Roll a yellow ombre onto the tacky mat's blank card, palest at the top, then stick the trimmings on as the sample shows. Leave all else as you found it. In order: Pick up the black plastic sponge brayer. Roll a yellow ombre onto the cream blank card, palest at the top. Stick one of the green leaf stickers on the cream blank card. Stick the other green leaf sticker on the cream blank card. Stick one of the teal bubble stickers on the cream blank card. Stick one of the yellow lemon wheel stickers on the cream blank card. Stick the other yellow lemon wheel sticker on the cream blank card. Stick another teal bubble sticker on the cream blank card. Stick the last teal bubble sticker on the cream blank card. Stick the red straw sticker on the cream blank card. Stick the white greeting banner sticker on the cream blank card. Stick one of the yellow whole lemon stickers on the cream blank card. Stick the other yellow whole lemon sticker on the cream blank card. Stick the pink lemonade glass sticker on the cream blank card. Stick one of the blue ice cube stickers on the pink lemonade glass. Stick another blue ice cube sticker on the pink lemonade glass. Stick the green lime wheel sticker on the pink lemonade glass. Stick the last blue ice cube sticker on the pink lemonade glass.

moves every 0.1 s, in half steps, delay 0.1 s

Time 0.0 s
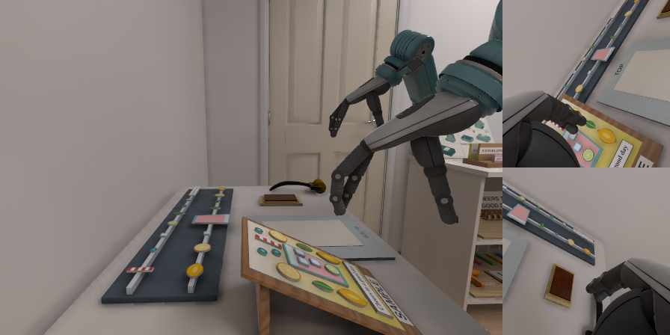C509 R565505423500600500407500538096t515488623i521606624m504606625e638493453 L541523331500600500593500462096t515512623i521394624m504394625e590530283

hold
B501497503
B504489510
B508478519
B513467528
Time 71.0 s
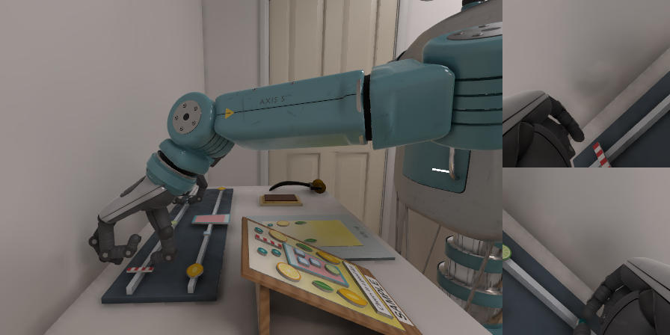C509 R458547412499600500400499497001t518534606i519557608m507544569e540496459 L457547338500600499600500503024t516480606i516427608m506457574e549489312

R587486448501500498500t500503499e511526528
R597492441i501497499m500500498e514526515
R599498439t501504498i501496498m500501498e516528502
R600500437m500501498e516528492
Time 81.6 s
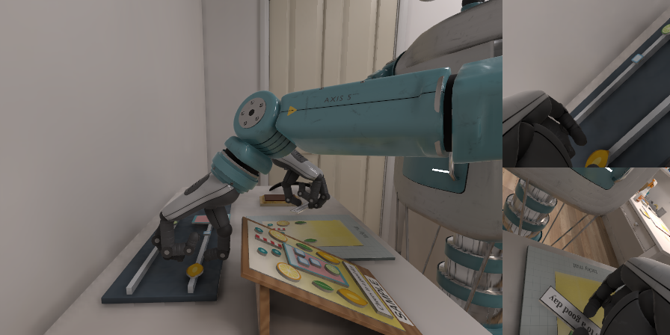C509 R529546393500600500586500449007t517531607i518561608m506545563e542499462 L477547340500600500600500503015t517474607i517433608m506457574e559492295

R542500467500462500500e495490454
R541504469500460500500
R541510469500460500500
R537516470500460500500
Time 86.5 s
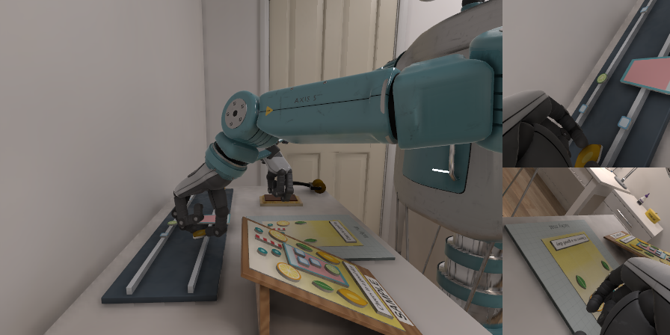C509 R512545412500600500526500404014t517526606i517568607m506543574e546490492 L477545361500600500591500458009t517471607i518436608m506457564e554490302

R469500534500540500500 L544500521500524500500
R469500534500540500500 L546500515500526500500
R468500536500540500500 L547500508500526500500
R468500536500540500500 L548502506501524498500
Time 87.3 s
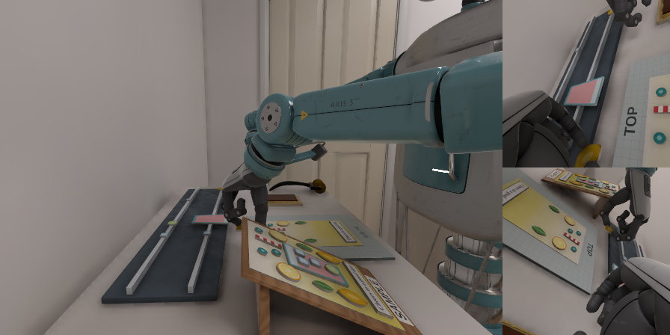C509 R499545427500600500469500405014t517526606i517568607m506543574e552487504 L496545366499600500571500429010t517471607i518436608m506456563e560490293

R470502537500540500500 L546500499501524498500
R469500534500538500500 L547500501500526500500
R469500534499538502500 L548500499500526500500
R468500536499540502500 L548500499498524499500
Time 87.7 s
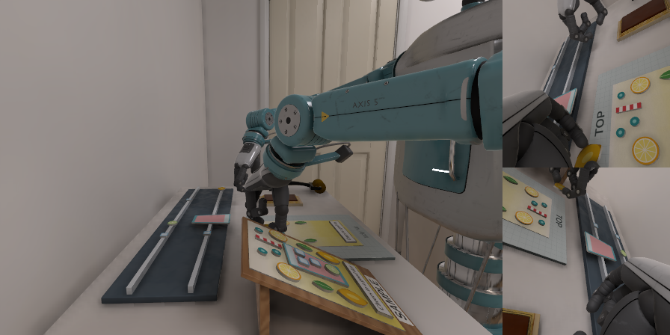C509 R493546435500600500444500417014t517526606i517568607m506543574e554486507 L506545366499600500557500418010t517471607i518436608m506456563e564489289

R470500537502540501500 L547500501500524497500
R469500534502540501500 L547500501501524498500
R469500534500540500500 L549500502500524500500
R468500536500540500500 L548502503500524500500
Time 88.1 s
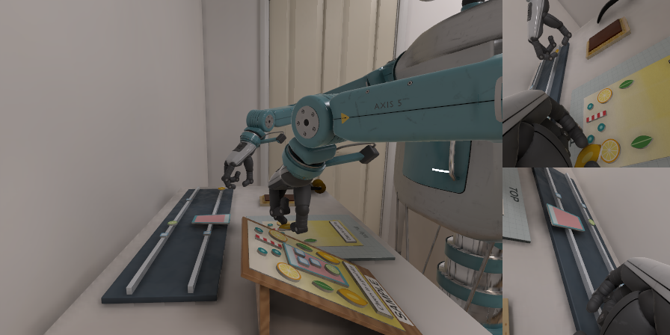C509 R486546442500600500422500437014t517526606i517568607m506543574e555486508 L516545366500600500542500409010t517471607i518436608m506456563e567488285

R468500536500540500500 L547502508500524500500
R469502534500540500500 L546504509500524500500
R469502534500540500500 L546508512500526497500
R469504534502540501500e493500492 L542514514500526497500
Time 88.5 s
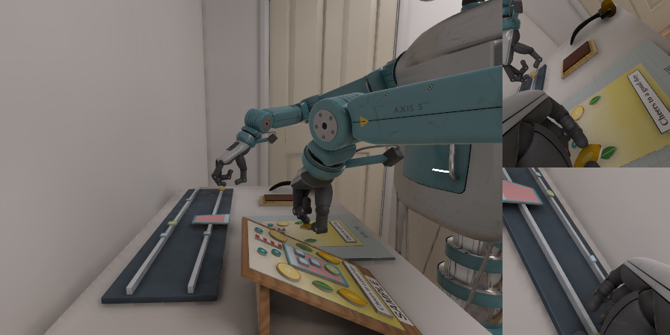C509 R480546450500600499407500462014t517526606i517568607m506543574e555487508 L526546367499600500525500403010t517471607i518436608m506456563e569489284

R470506533502540501500 L538518516500524500500e495504506
R475506526500538500500 L529518514500522500500
R483506520500534500500 L522516511500520500500
R490504513500524500500 L512510507500514500500
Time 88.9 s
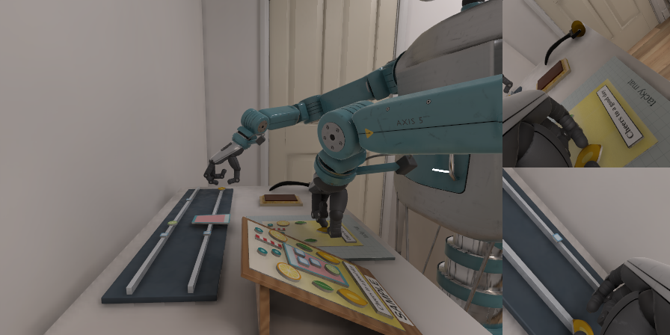C509 R474547456500600499401500489014t517526606i517568607m506543574e554488505 L533549370500600500508500400010t517471607i518436608m506456563e568490285

R495502506
hold
hold
L500500500
R502500497 L503502500 B501500500
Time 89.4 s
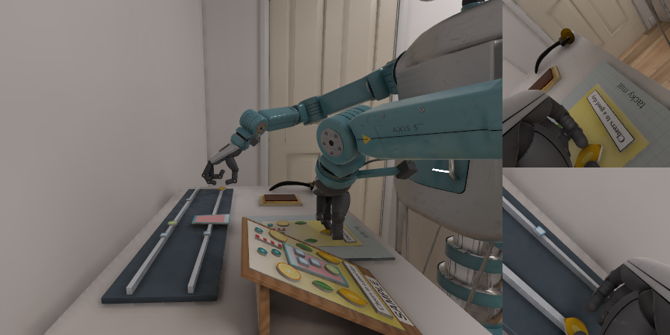C509 R473547457500600500400500497014t517526606i517568607m506543574e553489505 L535550371500600500504500400010t517471607i518436608m506456563e568490286

R505500496 L507502498 B502499500
R511500496 L509500494 B504498500
R514500495 L512500494 B506497500
R516500492 L516500492 B508496500
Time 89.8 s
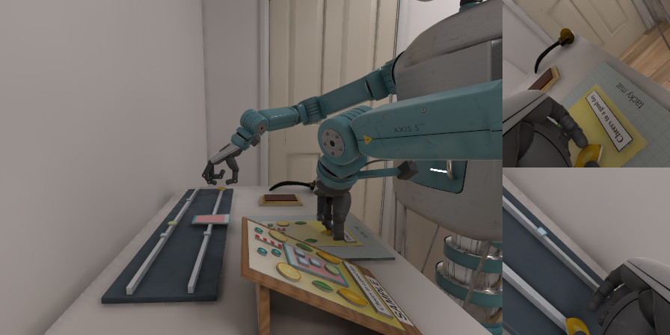C509 R473547457500600500400500497014t517526606i517568607m506543574e552489506 L535550371499600500504500400010t517471607i518436608m506456563e567490285

R519500492 L520500490 B510495500
R523500490 L523500490 B511494500
R526502489 L526500489 B512494500
R527502488 L527500488 B513494500
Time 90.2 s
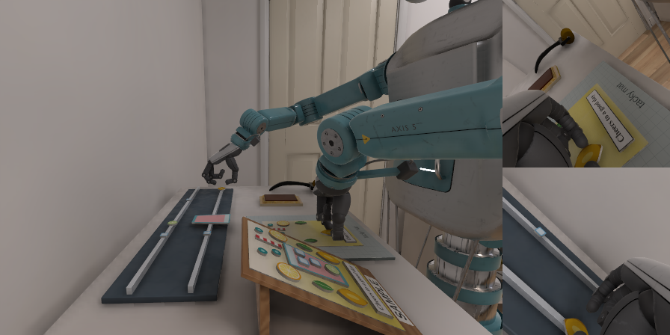C509 R473547457500600500400500497014t517526606i517568607m506543574e549489510 L535550371499600500504500400010t517471607i518436608m506456563e566489285

R527500488 L528500486 B513493500
R528500486 L528500486 B514493500
R531500488 L530500487 B514493500
R531500486 L530500487 B514493500
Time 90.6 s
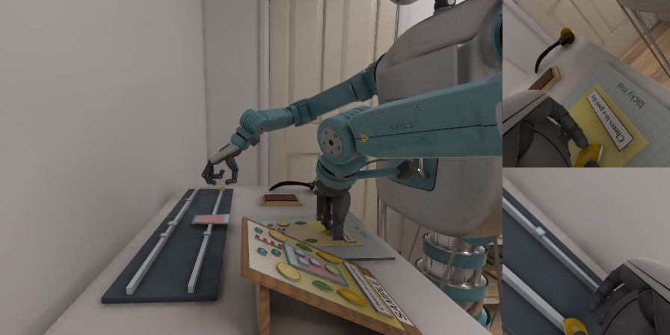C509 R473547457500600500400500497014t517526606i517568607m506543574e545490514 L534550371499600500504500400010t517471607i518436608m506456563e564488284

R530500487 L530500487 B514493500
R527500488 L528500489 B513493500
R527500488 L527500488 B512494500
R524500488e500496503 L524500488 B511495500
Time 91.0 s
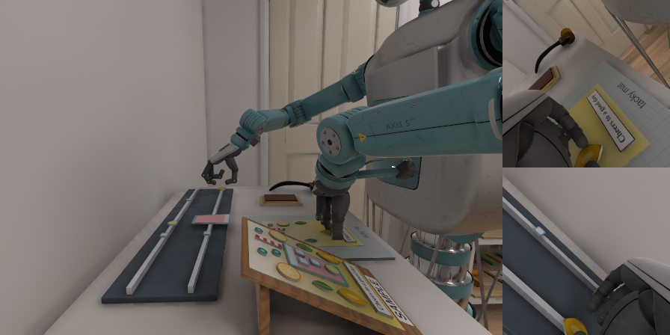C509 R473547457500600500400500497014t517526606i517568607m506543574e540491518 L534550371499600500504500400010t517471607i518436608m506456563e563487284

R523500490 L523500490 B510495500
R519500492 L519500492 B509495500
R515500494 L515500494 B508496500
R512500494 L512500494 B506497500
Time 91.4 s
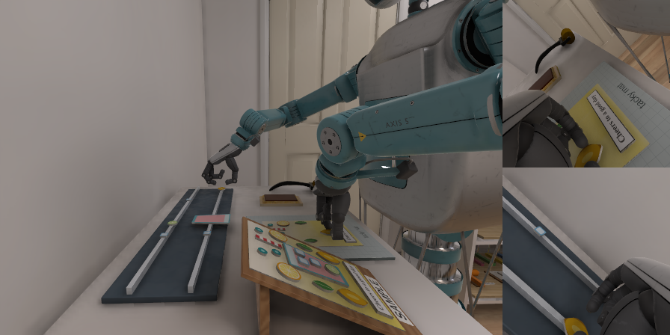C509 R473547457500600500400500497014t517526606i517568607m506543574e536491520 L534550371500600500504500400010t517471607i518436608m506456563e562486284

R508500496 L509500494 B504498500
R506500499
hold
hold
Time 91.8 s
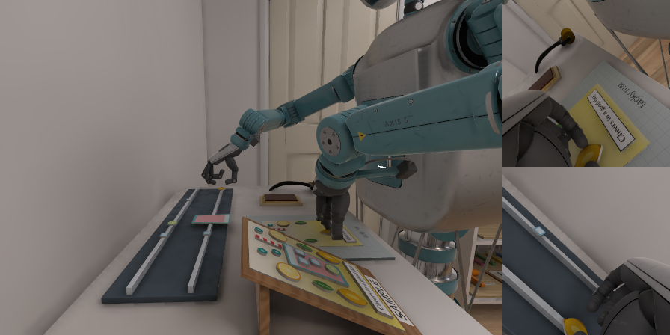C509 R473547457500600500400500497014t517526606i517568607m506543574e536491521 L535550371500600500504500400010t517471607i518436608m506456563e562486284

hold
hold
L502512501
L504522501
L504522501
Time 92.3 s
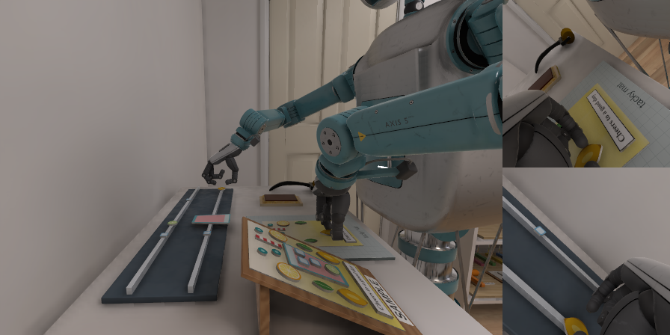C509 R473547457500600500400500497014t517526606i517568607m506543574e536491521 L535552371500600500504500400010t517471607i518436608m506456563e562487284

L500512500t501495498i501504498
L498506499t500498499i500502499
L500502500t500501500i500499500
L500496500t500502500
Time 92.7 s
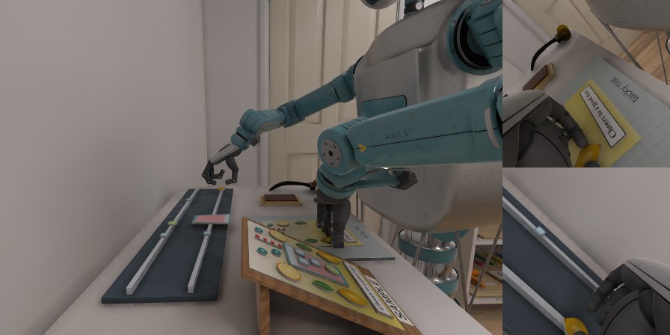C509 R473547457500600500400500497014t517526606i517568607m506543574e536491521 L535554371500600500504500400010t518471607i518436608m506456563e562488284

L500490497498500499500i500498500
L499490484493500500500m500501503
L499496472488500499500m500500506
L498504476490500500500m500501507
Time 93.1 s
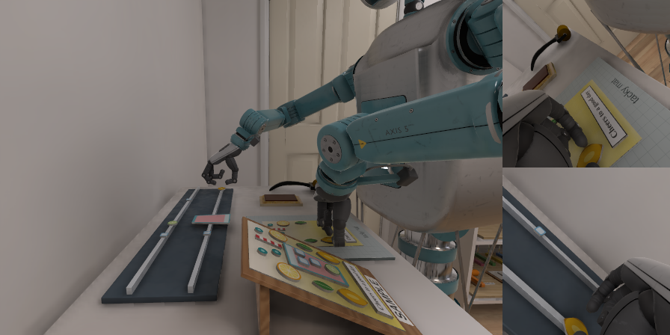C509 R473547457500600500400500497014t517526606i517568607m506543574e536491521 L535553369500600497504497400012t517473607i518434608m506456565e563486283

R500502500 L499510492m500500506
R500512500 L500508500m500500505
R502522501 L501504498501500498500
R502520501 L501494498506500499500
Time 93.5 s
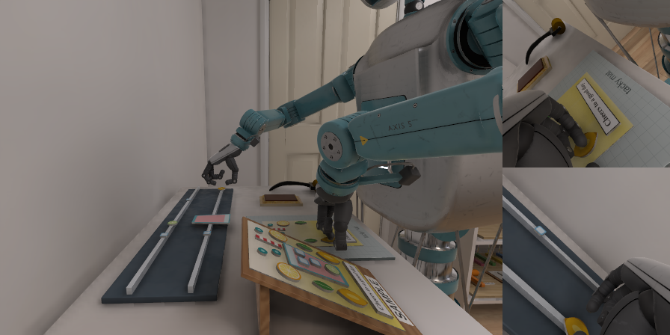C509 R473549457500600500400500497014t517526606i517568607m506543574e536492521 L535554367500600494504494400012t518473607i518435607m506457573e563486283

R500512500t500503500i500498500 L500484497512498501500t500503500i499495502
Rt500504500i500495500 L497482500509486502500t499508500i498490500
R500502500 L493484502504472501500t498510502i498487501m500500501
Rt500501500i500499500 L487484508503464500500t498509501
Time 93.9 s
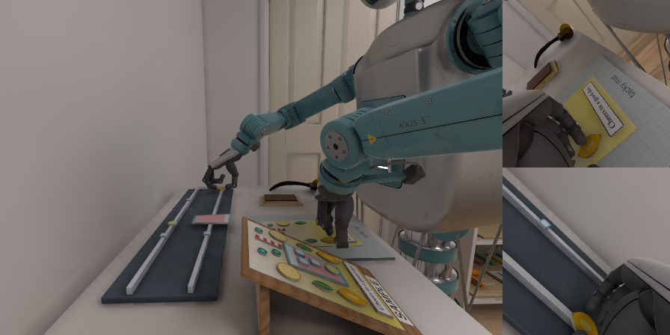C509 R473551457500600500400500497010t517529606i517565608m506543574e536493521 L534551367500600499510499401021t517478607i516427608m506456573e566484281

Rt500502499i500499499m500500498 L481482508500462500500i499496501
Rt500503498i500498498m500500497 L478482509500462500500t500503500i500499500
Rt500502499i500499499m500500497 L476484509500462500500
Rt500504499i500498499m500500497 L476488509500460500500
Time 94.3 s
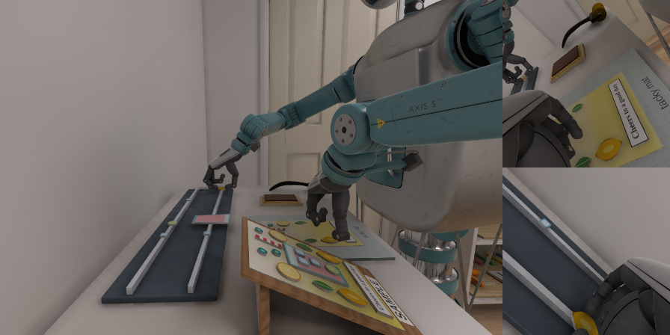C509 R473551457500600500400500497009t517529606i518564607m506543572e536493521 L530547368500600500537500407032t516485608i516421609m506456574e567485281

Rm500500497 L474490511500460500500
R500496500t501505498i501495498m500500497 L474494511500460500500
R501492498500498500500m500500497 L472498511500460500500
R506488495502492501500i501495499m500500497 L472498511502460501500
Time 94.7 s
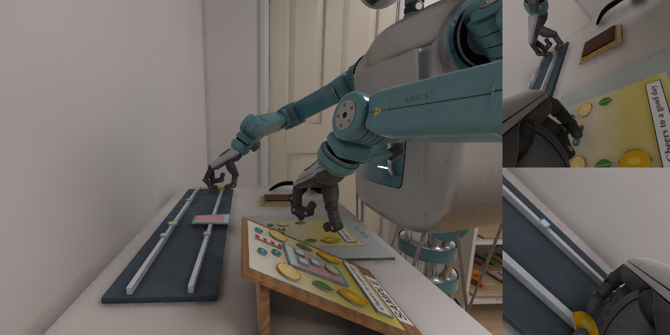C509 R473551457500600500400500496009t518530606i518565607m506543568e536492521 L525546370500600500562500421032t516486608i516421609m506456574e564490284

R513484490502484501500t500506498m500500497 L473500512500462500500
R523480482500478500500m500500497 L473500512500462500500e475526524
R534478478498476499500i501494498m500501498 L472500511500460500500e472528527
R540484473500474500500 L473500510499460502500e473530530
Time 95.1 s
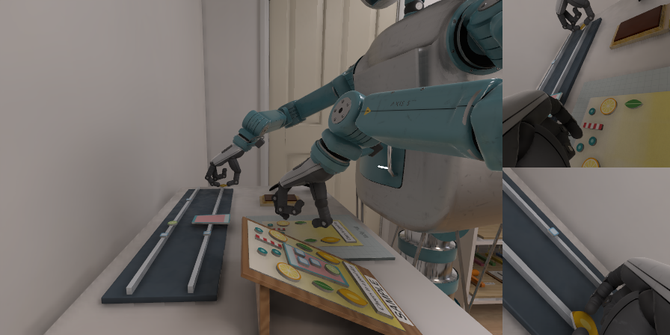C509 R477547455500600500401500485009t518530606i518565608m506543564e537490523 L519545373500600500581500442032t516486608i516421609m506456574e559496289

R544492471500474500500 L474500511499462502500
R544498471500476500500m500501499 L472500511500462500500
R544500471500476497500 L472500511500460500500
R543500470498476499500 L472500511500460500500
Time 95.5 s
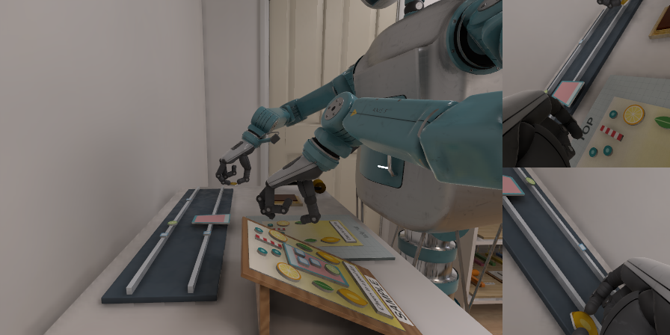C509 R486546449499600500406499467010t518530607i518564608m506545563e539490524 L513545375500600500594500467032t516486608i516421609m506456574e554502296

R541500469500476500500 L473500512499462502500
R541500469500476500500 L472500511499462502500
R541500469500474500500 L473500510500462500500
R541500466500474500500 L473500510500460500500
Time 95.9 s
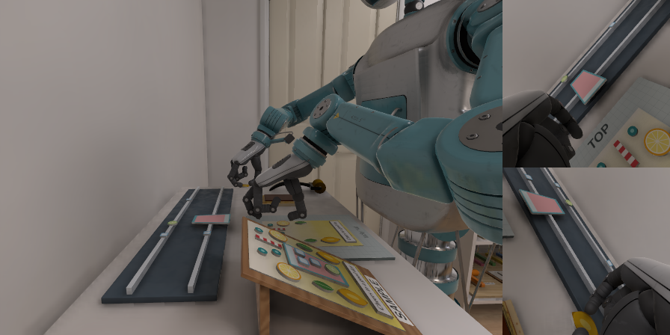C509 R494545442500600500413500451010t518530607i518564608m506545563e539491524 L507545377500600500600500495032t516486608i516421609m506456574e548509306

R539500465500476500500e489498492 L473500512500460500500
R539500465498476499500 L472500511500462500500
R536500465498476499500 L472500511499462502500e473512550
R538502463501474498500 L472500511499462502500
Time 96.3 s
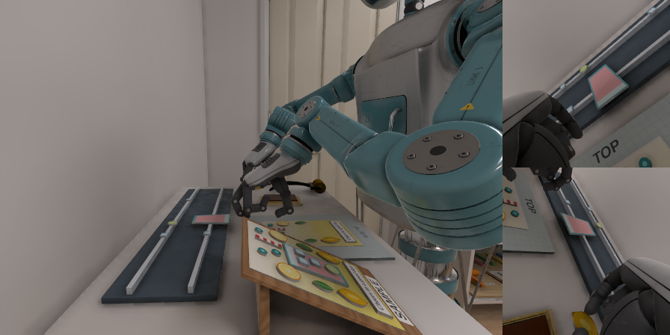C509 R503545435500600500423499436010t518530607i518564608m506545563e537491522 L502545379500600500597500523032t516486608i516421609m506456574e543513317

R536500462501476498500 L473500512500462500500
R536500462500476500500 L473500512500462500500e468492546
R535500461500476500500 L473500512500462500500e442450531
R533500460500476500500 L472500511500462500500e429422524
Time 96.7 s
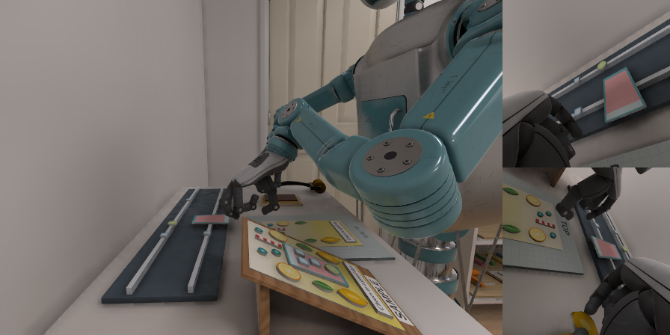C509 R510546427500600500436500423010t518530607i518564608m506545563e534493518 L496545382500600500587500549032t516486608i516421609m506456574e535510326

R531500458500476500500 L471500508500460500500e436424529
R533500460500474500500 L471498508500460500500e450438537
R533500460500474500500 L472498511500460500500e461450541
R530500457498476499500 L472498511500460500500e470458543
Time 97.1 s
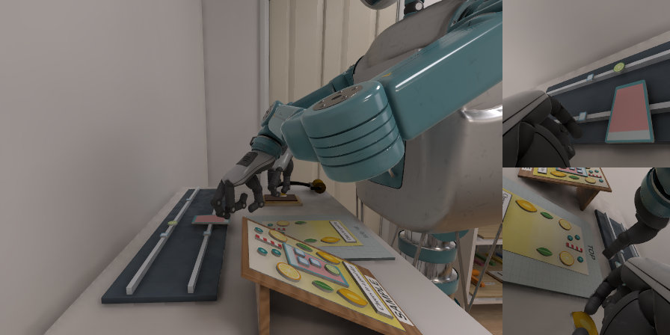C509 R517546418499600501451500413010t518530607i518564608m506545563e529494512 L490545384500600500570500572032t516486608i516421609m506456574e524496333

R531500456498476499500 L473500512500462500500e476468545
R531500456500476500500 L472500511500462500500e482474544
R530500457500476500500 L472502511500462500500e485478546
R528500456500476500500 L473502510500462500500e489482547
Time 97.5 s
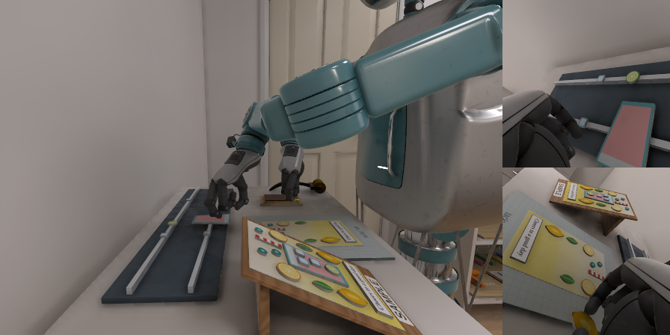C509 R524546409500600500467500406010t518530607i518564608m506545563e525495504 L484545386500600500547500588032t516486608i516421609m506456574e520490343

R528500456500476500500 L474502511500462500500e494488548
R527504455500476500500 L473502512500460500500e497492550
R525510456498474499500 L473504512502460501500e495486554
R523516460498474499500 L474506511502462501500e496482555
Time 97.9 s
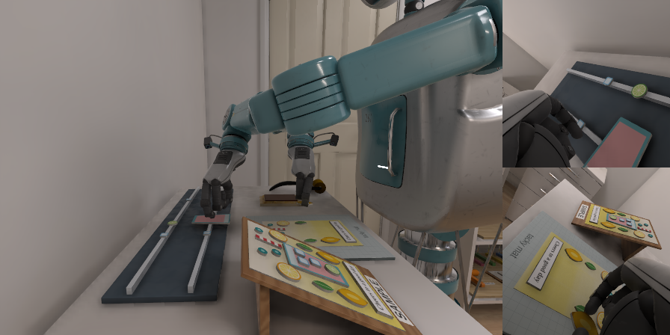C509 R529546400500600500484500401010t518530607i518564608m506545563e521495494 L478546389500600500520500598032t516486608i516421609m506456574e519488353

R522518464500476500500 L476504509499464502500e501486556
R518518473500480500500 L481504506500466500500
R510514483500484500500 L486502505500472500500
R504506491498490499500 L493500502500484500500
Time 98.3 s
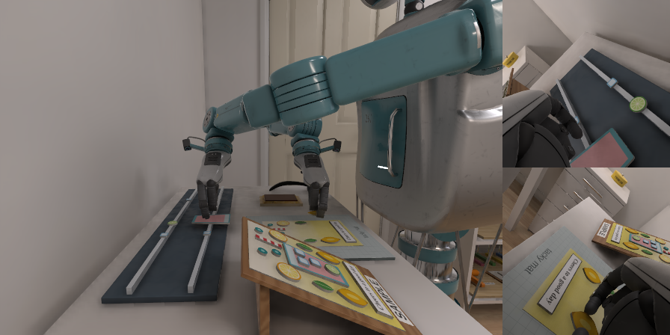C509 R533550393500600500500500400010t518530607i518564608m506545563e519496488 L474547390500600500494500600032t516486608i516421609m506456574e519486364

hold
hold
hold
hold
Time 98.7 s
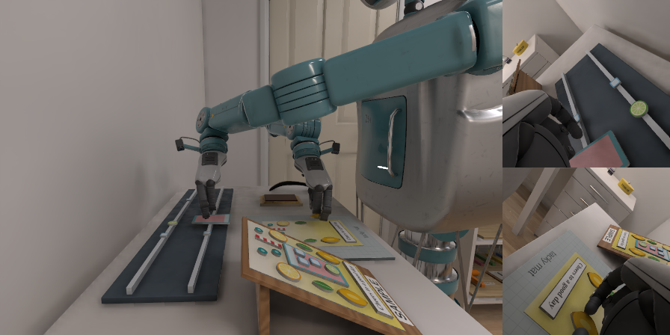C509 R534550392500600500503500400010t518530607i518564608m506545563e519496487 L473547391500600500490500599032t516486608i516421609m506456574e519486365

hold
hold
R499500502
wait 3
R501512498 L500512500
R503524500502500501500 L498522499
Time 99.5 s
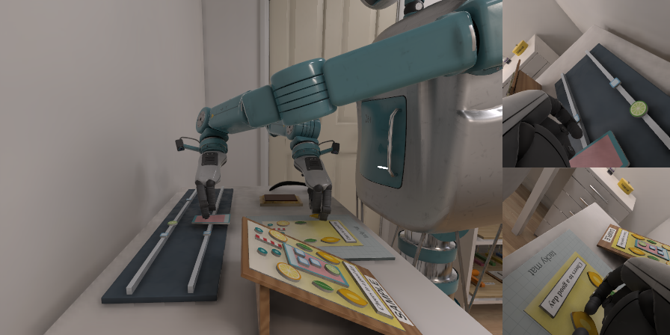C509 R534551393500600500503500400010t518530607i518564608m506545563e519496488 L473548391500600500490500599032t516486608i516421609m506456574e520486365

R503522500 L500522500
R500512500t500504499i500495498 L500514500t500497499i500503499
R498506499t500501499i500498499 Lt501495499i501505499
R500502500t500499500i500501500
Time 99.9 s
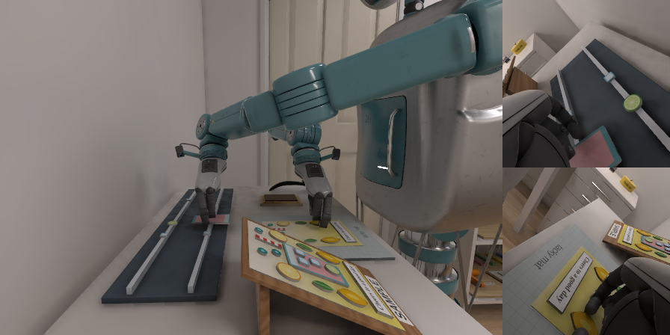C509 R534554393500600500503500400010t518530607i518564608m506545563e520498487 L473551390500600500490500599028t516483607i516423608m506456574e520488366

R500496500t500499500i500502500 Lt500501500i501504500
R500490503t500498500 L500500500t500500499i500501500
R498490516506500499500m500499503 Lt500497499i500502499m500500499
R497496528512500501500m500499507 Lt500495499i500503499m500500497
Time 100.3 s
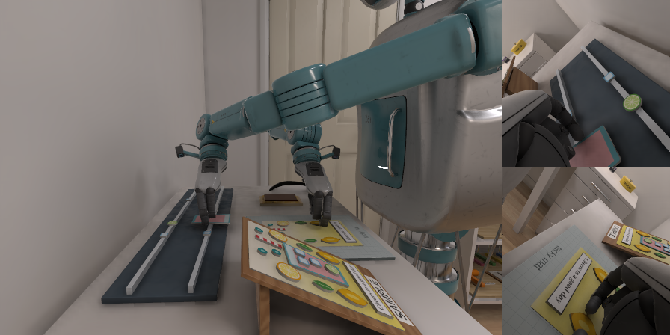C509 R534553394500600502503502400012t518528607i518566608m506545563e519497488 L473551390500600500490500599027t516483607i516425608m506456574e520488366

R498504523m500498507 L500496500i501504498
R500510507m500500506 L500492500500502500500t500495499i501506498m500500497
R500508500m500500505 L503490500500514503500t500494499m500500497
R500504500 L508492499500528500500i501507498m500500497
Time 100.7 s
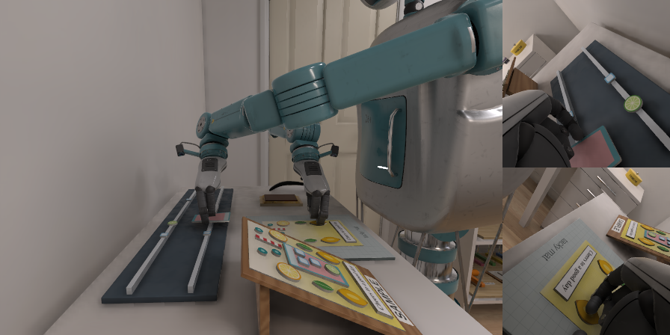C509 R533554397499600505503505400012t518528607i518565607m506543572e519496489 L473550391500600500494500600027t516482607i517425608m506456570e520487364

R502494501496500499500 L515490496500536500500m500500497
R500484503490500500500t500503500i500499501m500500501 L520486497500538500500
R496478509490508500500t500502499i500499500 L522486497500540500500t500493498m500500497e491484448
R491478518496518499500t500504499i500496499m500500498 L524488495500540500500e491470453
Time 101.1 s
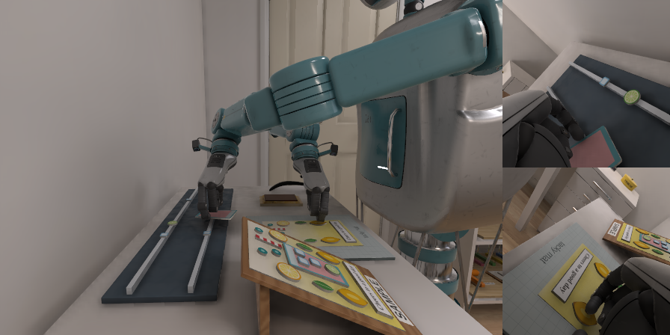C509 R533551397499600500501500400010t518529606i518565608m506543574e520496492 L477547390499600500521500598027t516482607i517425608m506456567e518486354

R484476531500522500500t500499500i500499500m500501500 L524490495500540497500m500500497e493472457
R480472540500524500500t500501500i500498500 L526492495500540497500e496482459
R474480548500524500500m500500501 L526496495500540500500e499488459
R473490552500524500500 L525498496500538500500m500499499
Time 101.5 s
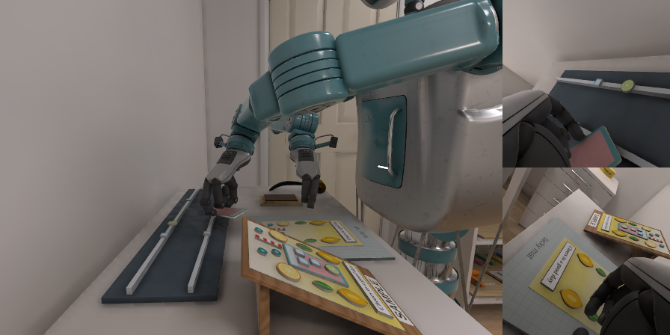C509 R529546405500600500484500401008t518531606i518563608m506544574e523494501 L482545389499600500549501587027t516482607i517425608m506456564e517482344

R470496553500524500500t500503499i500496499m500500498 L525500496500538500500
R470498553500526500500t500500501i500500501m500500501 L525500496500540500500
R469500552500526500500i500501501m500500501 L526500495500540497500
R469500552501524498500i500502500 L526500495500540497500
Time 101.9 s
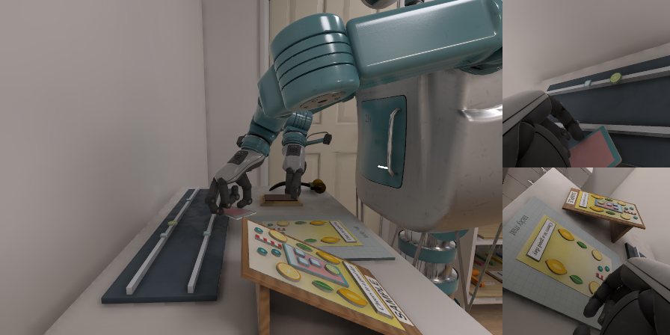C509 R523546416500600499466499406006t518532606i518562608m506543574e529493512 L488546388500600500571500570027t516482607i517425608m506455563e518480337

R465500549502524501500t500499500e523482540 L526500495500540500500e504482465
R464500548502524501500 L526500495500540500500
R462500547500524500500 L526500495500538500500
R462502547500524500500 L526500495501538498500
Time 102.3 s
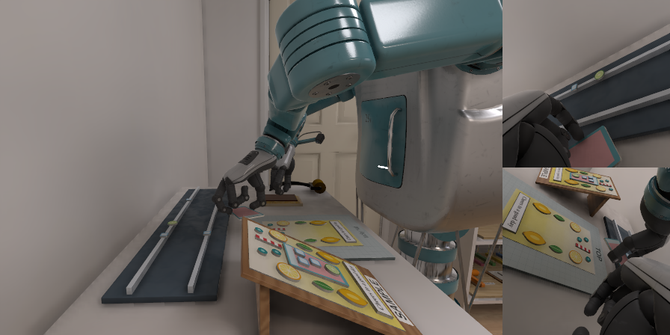C509 R516545427500600500451500413007t518531606i518563607m506544574e534490520 L494546387499600500588501547027t516482607i517425608m506455563e519477329

R459500544500524500500 L525500496501540498500
R457500543500526500500 L525500496500540500500
R454500541500526500500 L525500496500540500500
R452500537500524500500 L526500495500540500500
